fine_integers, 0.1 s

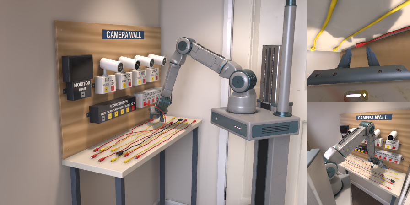R 344 -551 39, -2 -80 -61, 100 -3 -1, 38. Base. Camera 1076 1418 542, -34 -92 -19, -94 35 0
34423,-55131,3898,16937,16561,-8447,3780,0,0,0

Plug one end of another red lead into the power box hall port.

34580,-55125,3983,16919,16529,-8442,3780,-6,0,-6
